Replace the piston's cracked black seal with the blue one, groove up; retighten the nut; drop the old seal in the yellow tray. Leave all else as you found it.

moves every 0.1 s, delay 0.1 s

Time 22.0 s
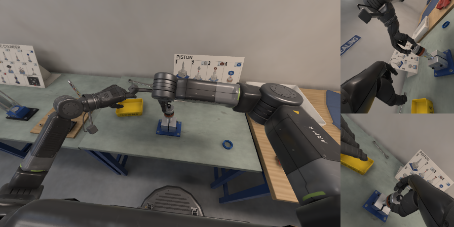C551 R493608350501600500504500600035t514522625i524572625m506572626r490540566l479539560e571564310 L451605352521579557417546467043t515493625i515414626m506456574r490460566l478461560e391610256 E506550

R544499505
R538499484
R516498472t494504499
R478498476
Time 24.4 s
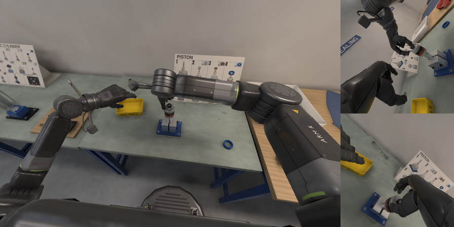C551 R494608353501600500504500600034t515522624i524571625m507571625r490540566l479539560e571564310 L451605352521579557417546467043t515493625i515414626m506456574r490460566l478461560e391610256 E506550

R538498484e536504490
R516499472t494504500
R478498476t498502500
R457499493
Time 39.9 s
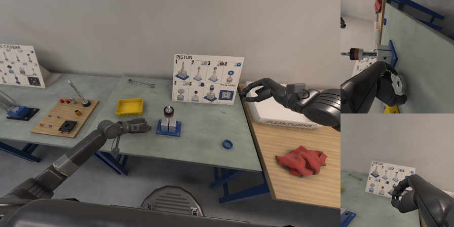C551 R575587344450580534518471594011t515533624i524557625m507561625r490543556l478542551e638557238 L460656349500578563400500499042t515492624i515414626m506457571r490459562l479460557e393612258 E506550

Lr500500502
Lr500500502
Ll501500501
L499496499
L499486496
L500473493
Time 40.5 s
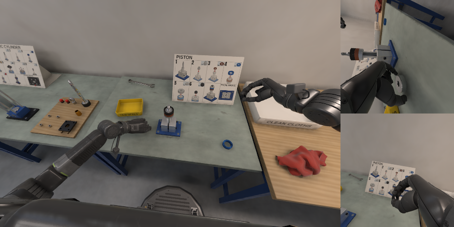C551 R575587344450580534518471594011t515533624i524557625m507561625r490543556l478542551e638557238 L460655349500578563400500499042t515493624i515414626m506457574r490459565l479461560e393612257 E506550

L502461491500501500500e491492500
L504453491500502500500e491490504
L507449492500504500500e492489510
L510446494500505500500
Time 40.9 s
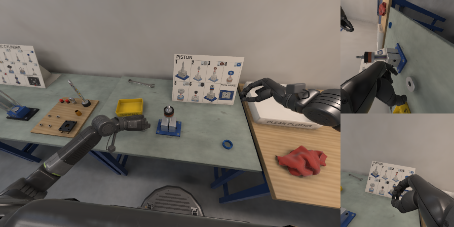C551 R575587344450580534518471594011t515533624i524557625m507561625r490543556l478542551e638557238 L461642346500577563400500500042t515492624i515414626m506457574r490459566l479461560e390609258 E506550

L512445495500506500500
L515445496500506500500
L519448496500507500500
L525453497500507500500
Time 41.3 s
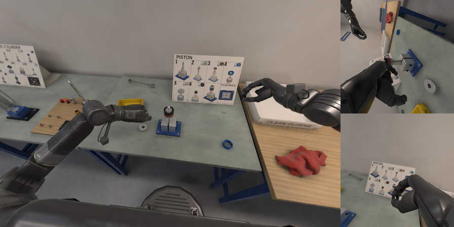C551 R575587344450580534518471594011t515533624i524557625m507561625r490543556l478542551e638557238 L466620344505577563400500508042t515492624i515414626m506457574r490459566l479461560e388604266 E506550

L536462497500507500500
L545472498499506500500
L551481499499506500500e542508539
L549489502500505499500
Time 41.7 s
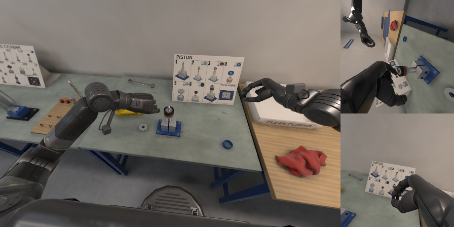C551 R575587344450580534518471594011t515533624i524557625m507561625r490543556l478542551e638557238 L479605343510577563401499517042t515493624i515414626m506457574r490459566l479461560e396603281 E506550

L539505506500504499500
L526517510
Rt500515495i499495498m499491496 L513523511
L504521509
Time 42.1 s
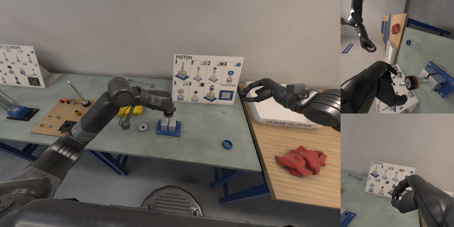C551 R575588344450580534518471594011t515533624i524557625m507561625r490543556l478542551e638557238 L495606345514578561403500522042t515492624i515414626m506457574r490459566l479461560e409606290 E506550

L500517508
L501515507
L501514507
L501513505
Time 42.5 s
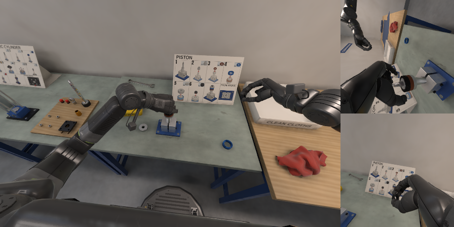C551 R575587344450580534518471594011t515533624i524557625m506561625r490543556l478542551e638557238 L497613348514578561403500522042t515492624i515414626m506457574r490459566l479461560e411608288 E506550

L499508503
hold
hold
hold
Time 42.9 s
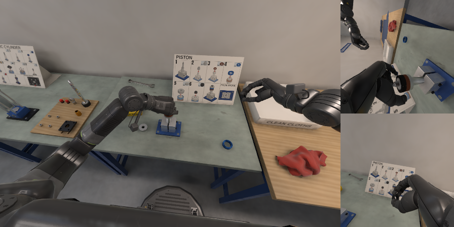C551 R575588344450580534518471594011t515533624i524557625m506561625r490543556l478542551e638557238 L497617350514578562403500522042t515492624i515414626m506457574r490459566l479461560e411609287 E506550

hold
hold
hold
L499498499
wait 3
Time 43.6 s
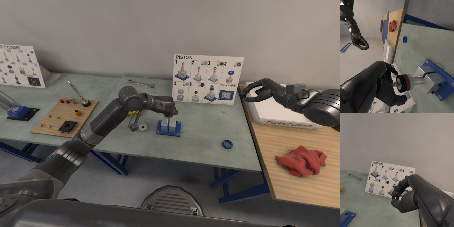C551 R575588344450580534518471594011t515533624i524557625m506561625r490543556l478542551e638557238 L497617350514577562403500522042t515492624i515414626m506457574r490459566l479461560e411609287 E506550

Lt500496500i500503500
Lt500495500i500504500
Li500504500
Lt500496500i500505500
Li500505500
Lt500497500i500505500
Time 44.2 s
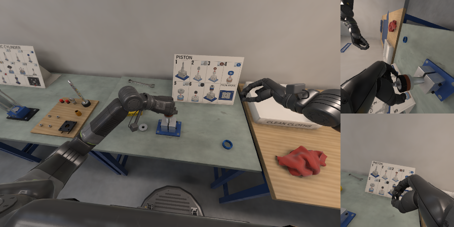C551 R575588344450580534518471594011t515533624i524557625m506561625r490543556l478542551e638557238 L497617350514577562403500522035t515487624i515419626m506457574r490459566l479461560e411609287 E506550

Lt500496500i500505500
Lt500496500i499500500
Lt499500500i500502500
Lt500494500i501509499m500500499r500500499l500500499
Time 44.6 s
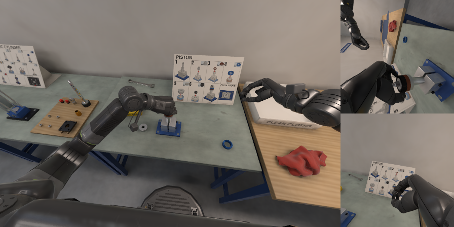C551 R575588344450580534518471594011t515533624i524557625m506561625r490543556l478542551e638557238 L497617350514577562403500522030t515484624i515422626m506457574r490459566l479461560e411609287 E506550

Lt501487498i502516497m500500497r500500497l500500497
Lt501483497i502518496
Lm500500497r500500497l501500497
Lt501482497i501518497m500500497r500500497
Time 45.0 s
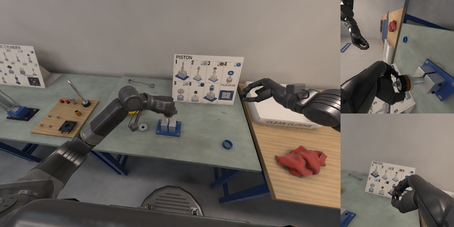C551 R575588344450580534518471594011t515533624i524557625m506561625r490543556l478542551e638557238 L497617350514577562403500522028t515483624i515424625m506457571r490459563l479461557e411609287 E506550

Lm500500497l501499498
Lm500500497r499500497l500500498
hold
Li503519496m500500497r500499497l500500498
L499492500
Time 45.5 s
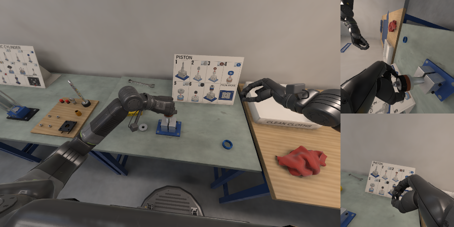C551 R575588344450580534518471594011t515533624i524557625m506561625r490543556l478542551e638557238 L497617350514578562403500522028t515483624i514424625m506457567r490460559l479461554e411609287 E506550

L499483500m500500497r500499498l500499498
L498470501
L496461501
L485464508500498500500m500499499r500499499l500499499e497486513
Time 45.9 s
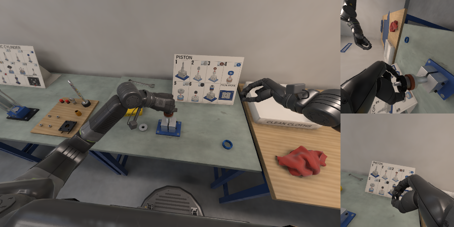C551 R575588344450580534518471594011t515533624i524557625m506561625r490543556l478542551e638557238 L497611350514577562403500522028t515483624i516424625m506457564r490458557l479460552e411607290 E506550

L468477517500495500500e487488504
L455494525501492500500e478492493
L450507528501491500500e475496486
L452519527501492500500
